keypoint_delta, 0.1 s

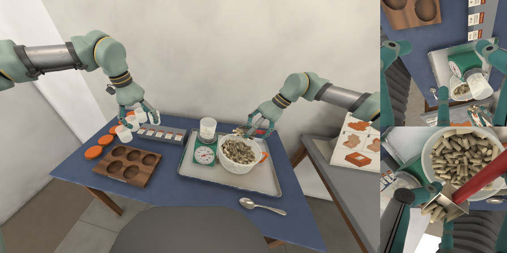R 274 385 439, -43 90 7, 27 20 -94, 88, tips 0 -11 147, 67 41 145, -54 42 145. L -184 298 403, 15 98 11, -13 -9 99, 96, tips 0 56 147, 48 -28 147, -49 -28 147. Base. Head 0 40. Camera 1368, 0 65 76, 100 0 0

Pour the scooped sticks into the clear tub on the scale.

R455478530501504479502498510t500522486i499490502m505479502 L500500500499500505500501496t500500500i500500500m500500500 B500500500 E500500
